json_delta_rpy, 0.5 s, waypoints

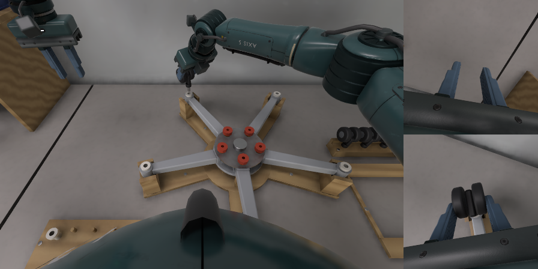R 668 50 190, 47 33 -82, 59 -81 1, 45. L 536 330 272, 0 0 -100, -15 99 0, 33. Base. Head 0 49. Camera 107 0 528, 65 0 -76, 0 -100 0

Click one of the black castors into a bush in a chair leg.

{"right": {"position": {"x": -2.1, "y": -1.1, "z": -24.7}, "rotation": {"roll": 0.7, "pitch": 0.0, "yaw": 0.0}, "grip": 0.31}, "left": {"position": {"x": -0.1, "y": 0.0, "z": 0.0}}, "base": {"forward": 0.1, "left": 0.1, "turn_left": 0.0}}
